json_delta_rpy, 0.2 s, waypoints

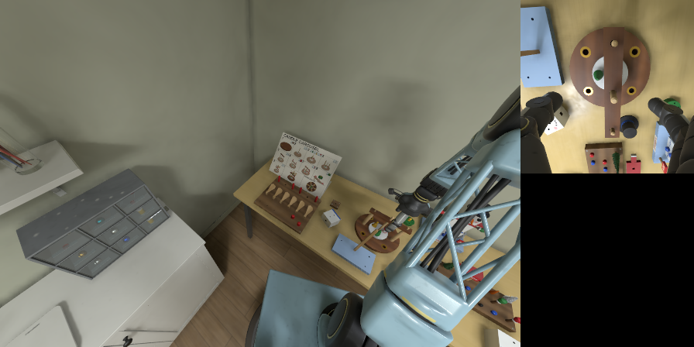R 581 -303 995, 2 1 -100, 87 -50 1, 120, tips 0 -75 176, 30 123 159, 0 69 178, -30 124 157. Base. Camera 17 223 1759, 66 17 -74, 25 -97 0

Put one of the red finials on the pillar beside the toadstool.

{"arm": {"position": {"x": -1.8, "y": 34.4, "z": 11.0}, "rotation": {"roll": 0.0, "pitch": 0.1, "yaw": -5.3}, "grip": 0.69, "thumb": {"thumb_x": 0.0, "thumb_y": 6.5, "thumb_z": -1.0}, "index": {"index_x": 0.0, "index_y": 1.7, "index_z": -1.1}, "middle": {"middle_x": 0.0, "middle_y": -11.5, "middle_z": 0.0}, "ring": {"ring_x": 0.0, "ring_y": 0.1, "ring_z": -0.1}}}
